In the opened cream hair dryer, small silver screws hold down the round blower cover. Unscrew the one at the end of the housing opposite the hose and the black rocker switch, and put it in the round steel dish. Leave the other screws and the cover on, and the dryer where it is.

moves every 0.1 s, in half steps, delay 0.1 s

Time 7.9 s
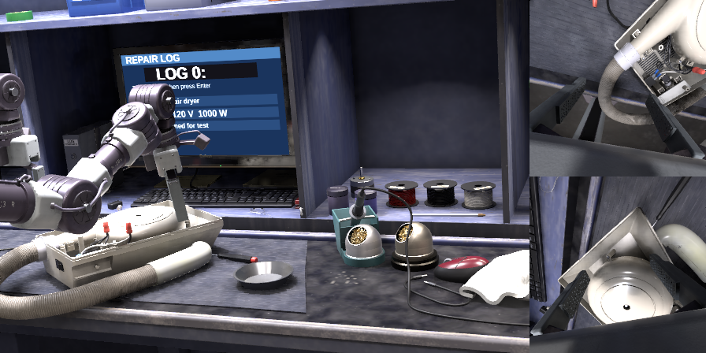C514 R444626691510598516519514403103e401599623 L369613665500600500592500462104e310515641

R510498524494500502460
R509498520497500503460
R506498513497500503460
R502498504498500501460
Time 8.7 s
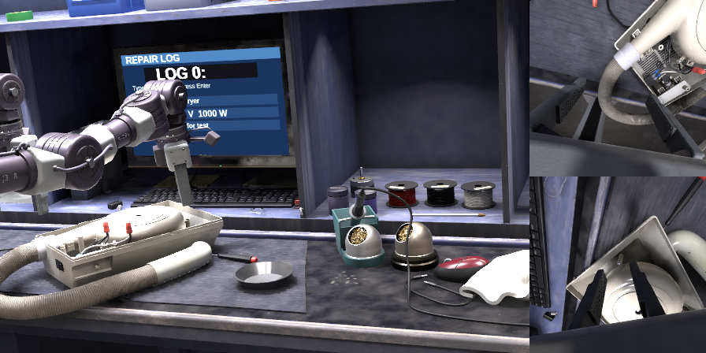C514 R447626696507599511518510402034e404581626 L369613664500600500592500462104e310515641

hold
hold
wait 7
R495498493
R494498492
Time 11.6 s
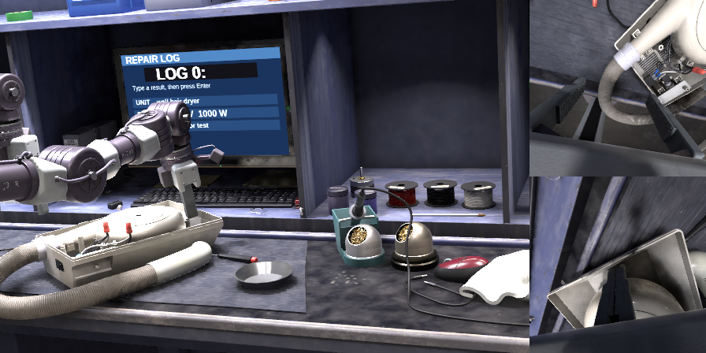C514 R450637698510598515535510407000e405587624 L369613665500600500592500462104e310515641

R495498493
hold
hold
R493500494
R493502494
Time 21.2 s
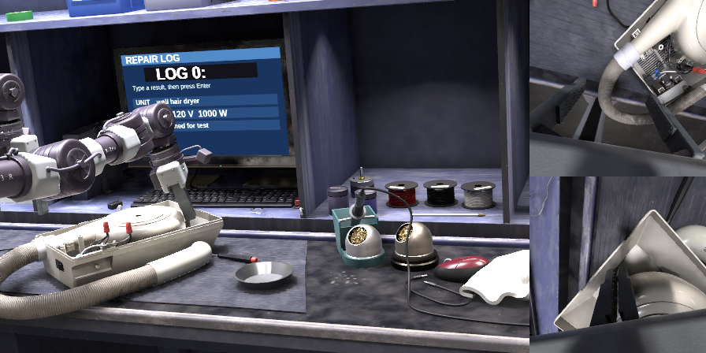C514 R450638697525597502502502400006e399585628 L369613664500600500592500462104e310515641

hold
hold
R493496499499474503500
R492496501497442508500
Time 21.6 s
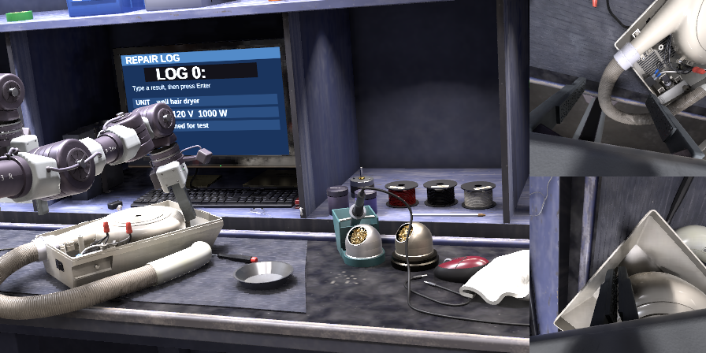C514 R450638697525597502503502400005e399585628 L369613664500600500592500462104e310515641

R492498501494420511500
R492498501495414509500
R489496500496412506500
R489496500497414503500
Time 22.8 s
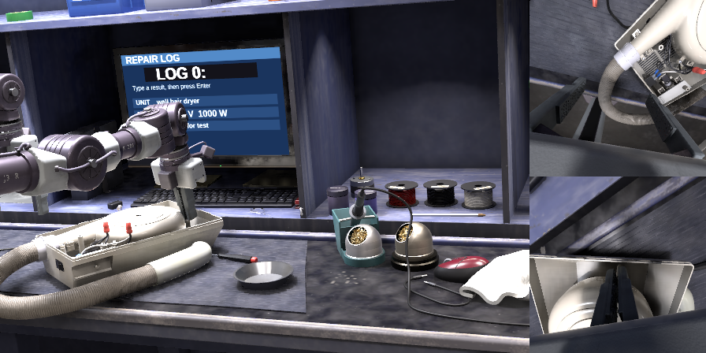C514 R448638699510599513579500438005e406582625 L369613665500600500592500462104e310515641

R495496493500500500505
hold
hold
R494498492500512500500
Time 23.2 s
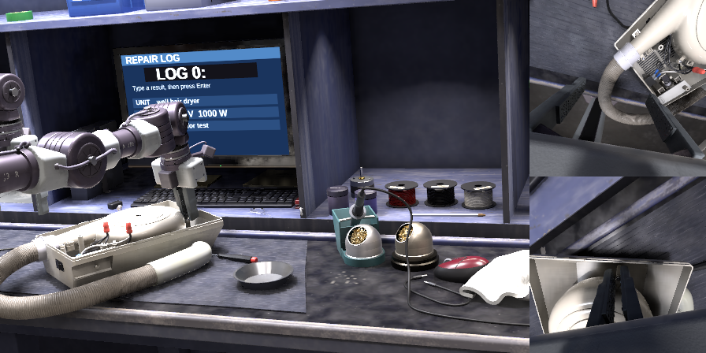C514 R449638699510599513579500438011e406580625 L369613665500600500592500462104e310515641

R496498491501542497500
R497496488503570497500
R497498488504582494500
R499496487506586493500
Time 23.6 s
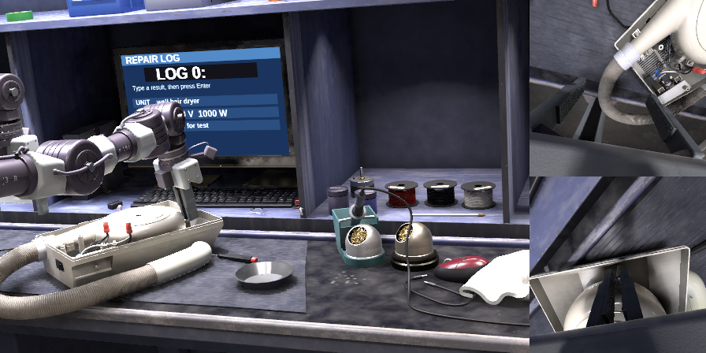C514 R449638698515598510555500416011e404584625 L369613665500600500592500462104e310515641

R499496487506586489500
R496496486506572489500
R495496489503542492500
hold
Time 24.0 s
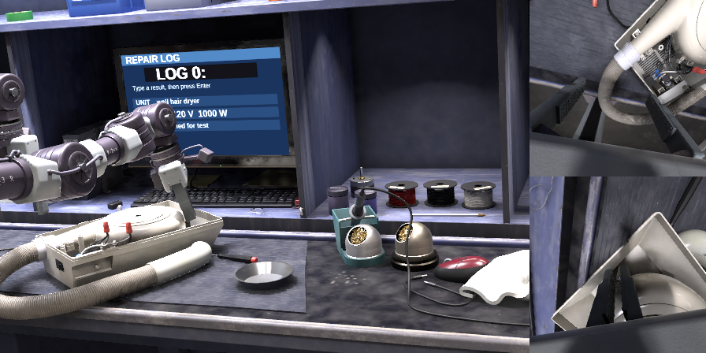C514 R450638697524597503504502400011e400586627 L369613665500600500592500462104e310515641

hold
hold
R495498493500500500489
hold
hold
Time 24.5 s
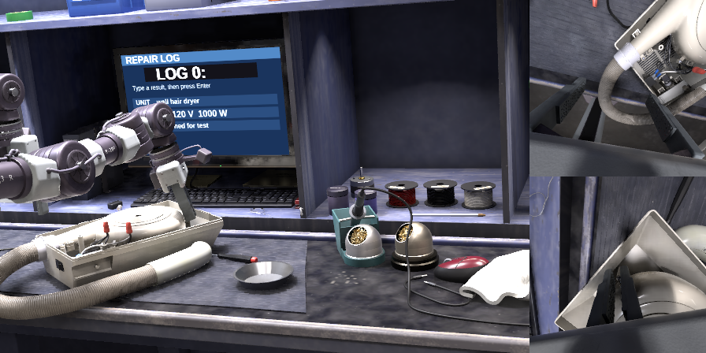C514 R450638697525597503501502400009e399586628 L369613665500600500592500462104e310515641

hold
hold
hold
R494496496498488501500
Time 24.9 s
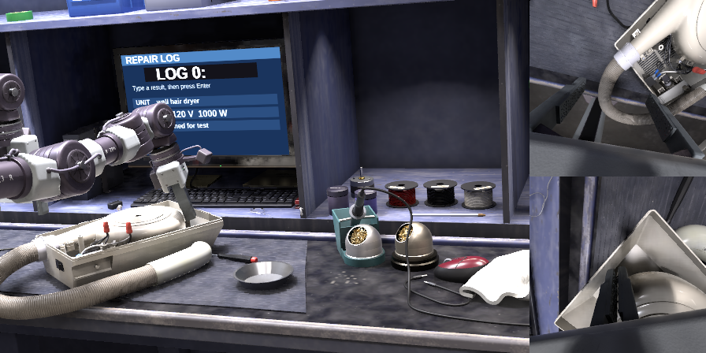C514 R450638697525597503501502400005e399586628 L369613665500600500592500462104e310515641

R493496499496456506500
R491498500496430511500
R492498501496416511500
R491498500494414507500
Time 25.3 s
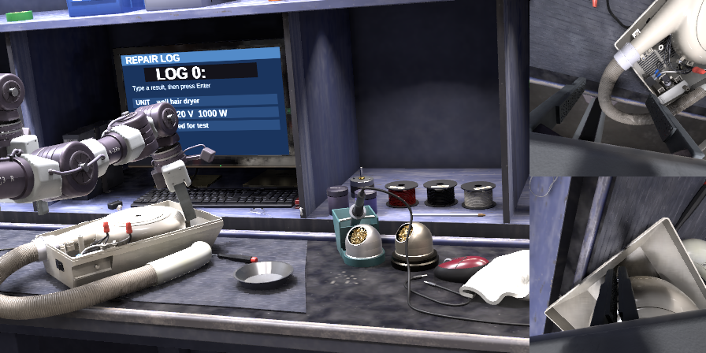C514 R449638697520598506526501404005e401586626 L369613665500600500592500462104e310515641

R491498500495414504500
R490496498499426503500
R492496497501456502500
hold
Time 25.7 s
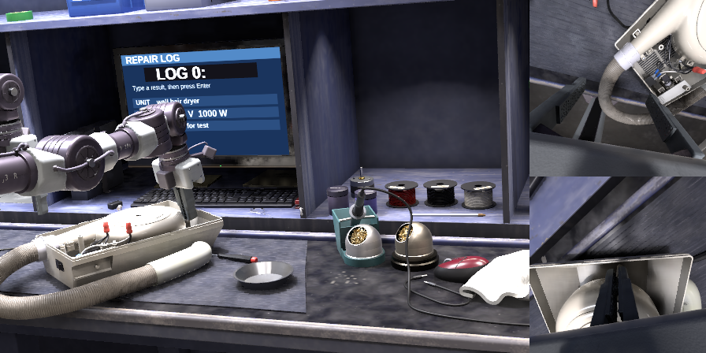C514 R448638699511599512574500433005e405582625 L369613664500600500592500462104e310515641

R495496493499498498500
hold
hold
R495496493500500500510
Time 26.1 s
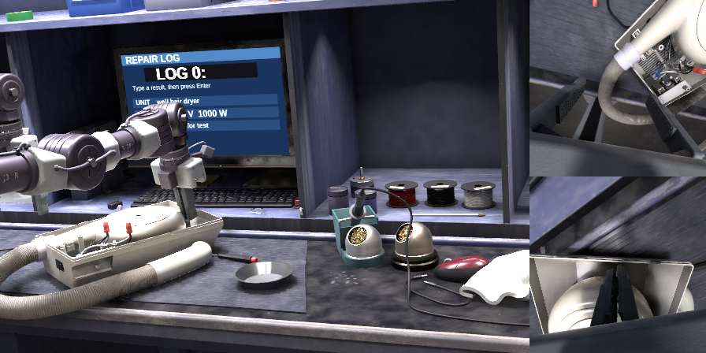C514 R448638699510599513579500438005e406581625 L369613665500600500592500462104e310515641

R495496493500500500505
hold
hold
R492498492502502499500
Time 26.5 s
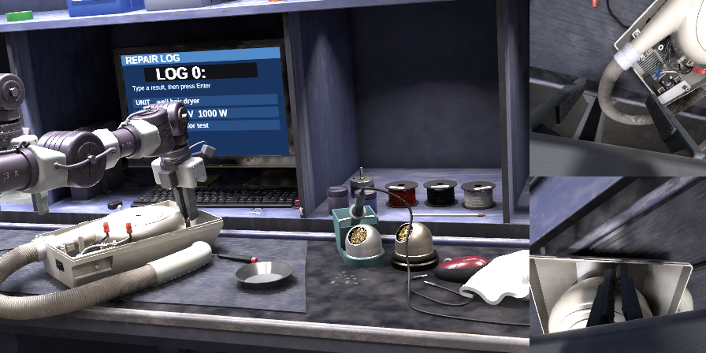C514 R449638699510599512579500438011e406580625 L369613665500600500592500462104e310515641

R496498491502528499500
R499498487501558497500
R499496487503580497500
R497498488506586493500
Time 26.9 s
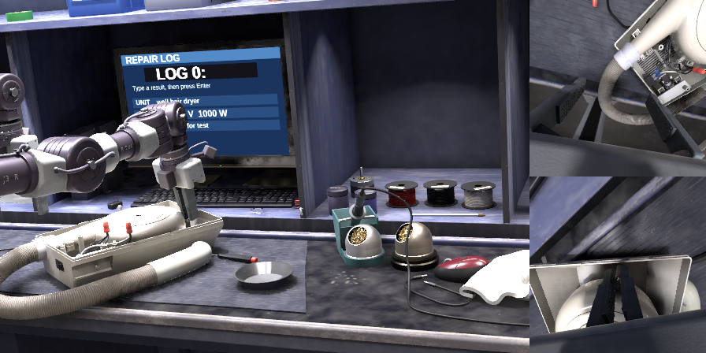C514 R449638698513599511566500425011e405583625 L369613664500600500592500462104e310515641

R497496488507584491500
R497496488506582489500
R498494490504558489500
R495496493502526495500
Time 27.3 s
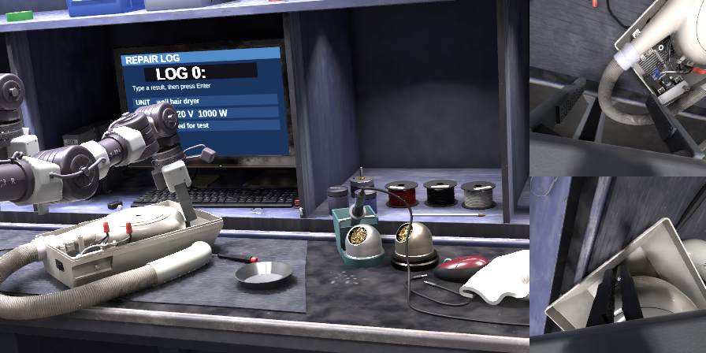C514 R450638697522597505513502401012e400587627 L369613665500600500592500462104e310515641

hold
R493496494500500500500
hold
hold
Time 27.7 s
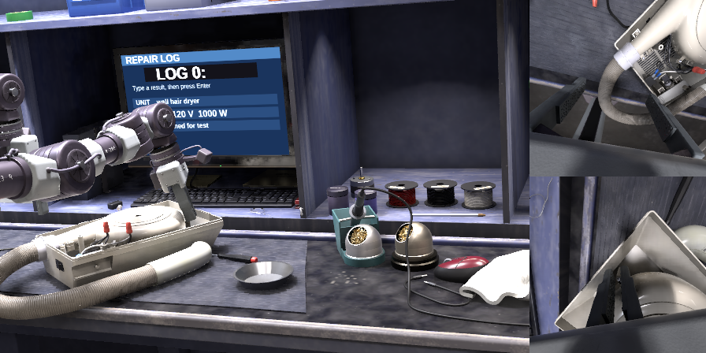C514 R450638696525597503501502400011e399586628 L369613664500600500592500462104e310515641

R494496496500498500489
hold
hold
R493498494
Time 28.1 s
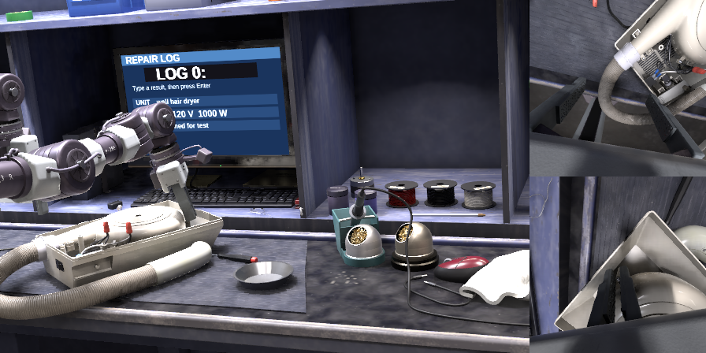C514 R450638696525597502501502400010e399585628 L369613664500600500592500462104e310515641

hold
hold
R492498497499486503500
R491498500496456506500
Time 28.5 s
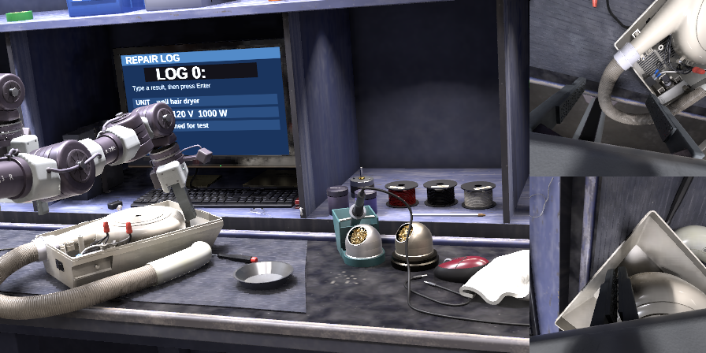C514 R450638697525597503501502400005e399586628 L369613665500600500592500462104e310515641

R489498500496430511500
R489498500494416511500
R489498500494414507500
R488498498495414504500e523458492
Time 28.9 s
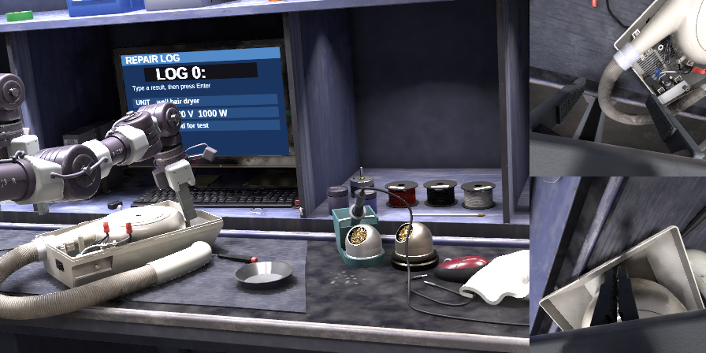C514 R449638698517598508540501408005e402586626 L369613665500600500592500462104e310515641

R490498498499428503500
R491498495499458503500
hold
R494498492499498498500
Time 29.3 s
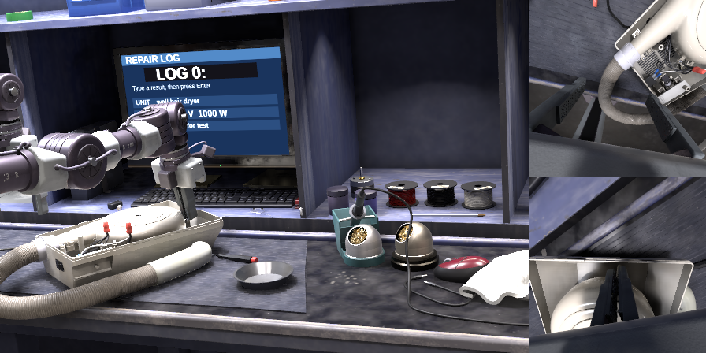C514 R448638699510599513578501437005e406580625 L369613664500600500592500462104e310515641

hold
R494498492500500500500
hold
hold
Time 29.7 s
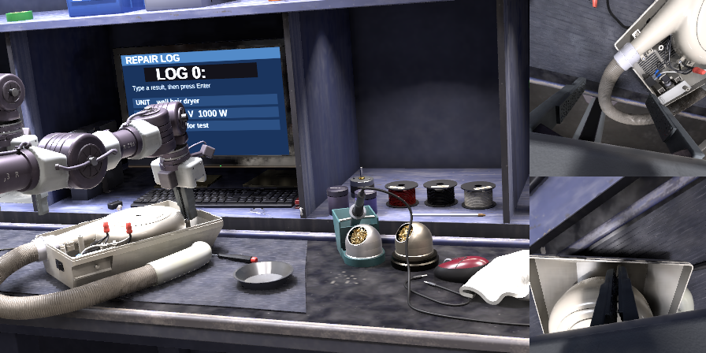C514 R448638699510599513579500438005e406581625 L369613665500600500592500462104e310515641

R494498492500500500510
R494498492500500500505
hold
hold
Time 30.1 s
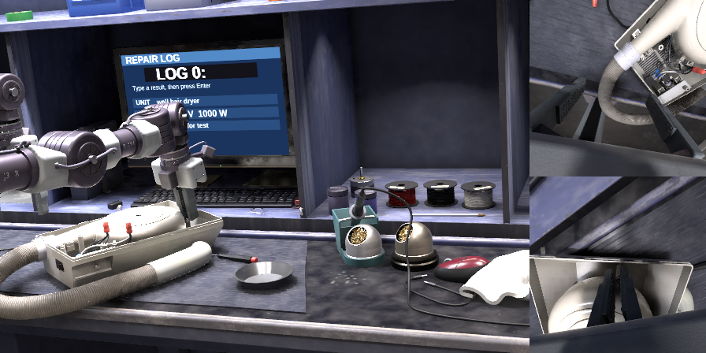C514 R449638699510599513579500438011e406580625 L369613665500600500592500462104e310515641

R493498494500502500500
R495496493502526499500
R498496490501558497500
R499498487502578495500
